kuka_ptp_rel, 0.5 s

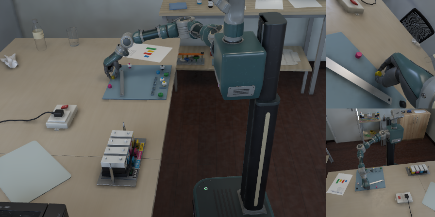R joints 60 69 -69 67 91 -42 -14, 601 -486 776, 0 0 -100, 99 12 0, 6, tips 15 31 125, 15 61 126, 6 44 74, -10 40 66, -22 40 59. Torso joints 602. Base. Camera 335 1285 1768, 0 -82 -57, -100 3 -5

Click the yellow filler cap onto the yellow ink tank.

PTP_REL {A1 4.41, A2 3.16, A3 1.36, A4 8.04, A5 -4.60, A6 -6.15, A7 7.45}
GRIP(0.0)
SET_thumb({thumb_x 1.5, thumb_y 11.2, thumb_z -3.8})
SET_index({index_x 2.6, index_y -10.0, index_z -3.8})
SET_middle({middle_x 0.1, middle_y 0.2, middle_z -4.1})
SET_ring({ring_x 0.1, ring_y 0.0, ring_z -4.1})
SET_little({little_x 0.8, little_y -0.1, little_z -4.6})
